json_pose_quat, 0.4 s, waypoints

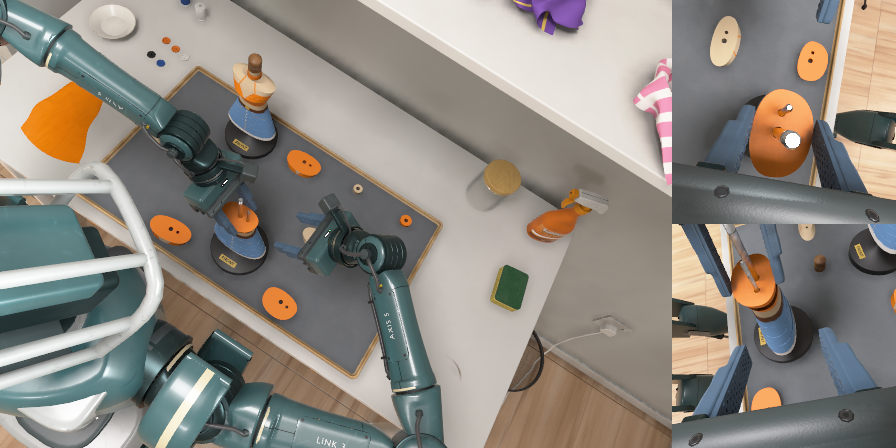R 362 -178 227, 1 71 -70, 100 -2 -1, 61. L 339 -79 207, -1 -51 -86, -100 1 0, 51. Base. Camera 56 -276 1074, 40 4 -92, 52 -84 18
{"right": {"position": [0.362, -0.178, 0.227], "rotation": [0.273, -0.660, -0.644, -0.274], "gripper": 0.061}, "left": {"position": [0.339, -0.079, 0.207], "rotation": [0.188, 0.678, -0.686, 0.185], "gripper": 0.051}, "base": [0.000, 0.000, 0.000]}

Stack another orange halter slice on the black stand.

{"right": {"rotation": [0.272, -0.660, -0.644, -0.274]}, "left": {"position": [0.338, -0.079, 0.199], "rotation": [0.187, 0.679, -0.686, 0.185], "gripper": 0.047}}
